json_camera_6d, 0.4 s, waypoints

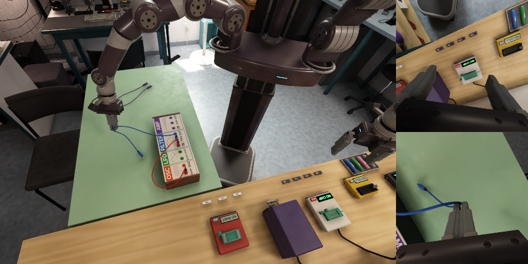R -370 -23 823, -6 85 53, -100 -7 0, 2. L 494 73 599, -4 60 80, 95 27 -16, 94. Base. Camera 765, 4 -61 -79
{"right": {"position": [-0.370, -0.023, 0.823], "rotation": [-0.038, 0.530, -0.847, -0.998, -0.067, 0.003], "gripper": 0.002}, "left": {"position": [0.494, 0.073, 0.599], "rotation": [0.315, -0.748, 0.583, 0.948, 0.273, -0.163], "gripper": 0.094}, "base": [0.000, 0.000, 0.000]}

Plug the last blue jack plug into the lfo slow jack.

{"right": {"position": [-0.368, -0.057, 0.839], "rotation": [0.210, 0.520, -0.828, -0.977, 0.151, -0.153], "gripper": 0.000}, "left": {"position": [0.494, 0.073, 0.599], "rotation": [0.315, -0.748, 0.584, 0.948, 0.273, -0.162], "gripper": 0.094}, "base": [0.000, 0.000, 0.000]}
